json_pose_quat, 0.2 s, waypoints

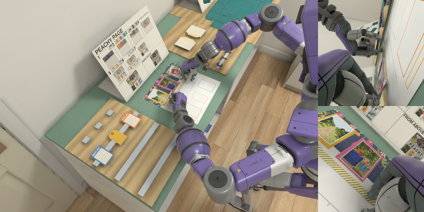R 605 -53 23, -14 -3 -99, 97 22 -14, 10, tips 15 29 125, 15 64 125, 6 44 74, -10 40 66. L 608 123 30, 75 -22 -63, -3 93 -36, 0, tips 15 -42 124, 16 -54 126, 7 -44 68, -10 -41 61. Base. Camera 305 726 947, 30 -48 -82, -85 -53 0
{"right": {"position": [0.605, -0.053, 0.023], "rotation": [0.044, -0.621, -0.780, 0.053], "gripper": 0.010, "thumb": [0.015, 0.029, 0.125], "index": [0.015, 0.064, 0.125], "middle": [0.006, 0.044, 0.074], "ring": [-0.010, 0.040, 0.066]}, "left": {"position": [0.608, 0.123, 0.030], "rotation": [0.401, -0.087, 0.897, -0.162], "gripper": 0.000, "thumb": [0.015, -0.042, 0.124], "index": [0.016, -0.054, 0.126], "middle": [0.007, -0.044, 0.068], "ring": [-0.010, -0.041, 0.061]}, "base": [0.000, 0.000, 0.000]}

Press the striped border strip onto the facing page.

{"right": {"position": [0.604, -0.053, 0.017], "rotation": [0.045, -0.622, -0.780, 0.053], "index": [0.015, 0.064, 0.126], "ring": [-0.010, 0.040, 0.067]}, "left": {"position": [0.608, 0.123, 0.031], "thumb": [0.016, -0.045, 0.123], "index": [0.017, -0.048, 0.124]}}
